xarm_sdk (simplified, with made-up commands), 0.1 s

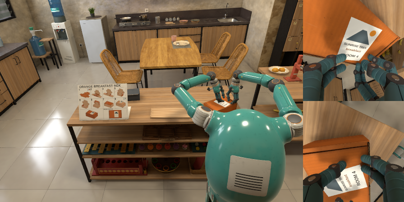R 593 19 896, -8 7 -99, -79 -61 2, 28, tips 0 -23 145, 12 22 146, -12 22 147. L 561 89 930, 9 -48 -88, 93 -28 25, 29, tips 0 23 145, 12 -22 146, -12 -22 147. Base. Camera -890 245 1813, 80 25 -54, 26 -96 -6
right.set_servo_cartesian([593.2, 18.8, 895.6, 178.9, 6.1, -52.7])
right.set_gripper_position(189)
right.move_thumb(0.0, -22.9, 145.4)
right.move_index(11.5, 22.3, 146.4)
right.move_middle(-11.5, 22.3, 146.7)
left.set_servo_cartesian([561.0, 88.8, 930.1, 164.2, 24.5, 66.3])
left.set_gripper_position(193)
left.move_thumb(0.0, 23.5, 145.5)
left.move_index(11.5, -22.0, 146.4)
left.move_middle(-11.5, -22.4, 146.7)
base.move(0.0, 0.0, 0.0)

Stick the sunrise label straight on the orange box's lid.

right.set_servo_cartesian([591.1, 18.0, 885.6, 177.6, 6.4, -52.7])
right.set_gripper_position(208)
right.move_thumb(0.0, -25.6, 146.5)
right.move_index(11.5, 22.2, 146.4)
right.move_middle(-11.5, 22.5, 146.4)
left.set_servo_cartesian([561.6, 89.0, 929.4, 164.1, 24.5, 66.1])
left.set_gripper_position(196)
left.move_thumb(0.0, 23.2, 145.9)
left.move_index(11.5, -21.7, 146.3)
left.move_middle(-11.5, -22.2, 146.7)
base.move(0.0, -0.1, 0.0)
